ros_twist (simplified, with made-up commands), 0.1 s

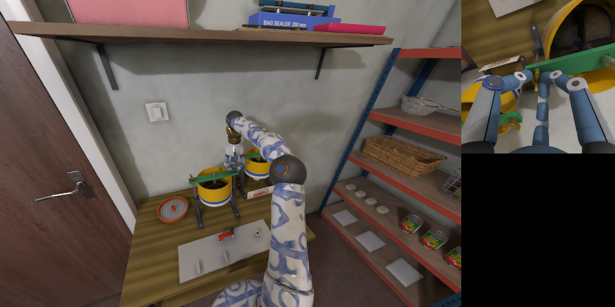R 608 -92 1144, 0 0 -100, 72 69 0, 12, tips 0 -19 147, 11 7 146, -1 11 142. Base. Camera 25 123 1621, 80 -27 -53, -32 -95 0

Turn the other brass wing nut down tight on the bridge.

twist: {linear: {x: 0.000, y: 0.000, z: 0.000}, angular: {x: 0.00, y: 0.00, z: 0.00}}
gripper: {position: 0.021}
thumb: {thumb_x: 0.000, thumb_y: -0.034, thumb_z: 0.002}
index: {index_x: 0.049, index_y: 0.032, index_z: 0.012}
middle: {middle_x: -0.058, middle_y: 0.015, middle_z: 0.013}
cmd_vel: {linear: {x: 0.000, y: 0.000}, angular: {z: 0.00}}
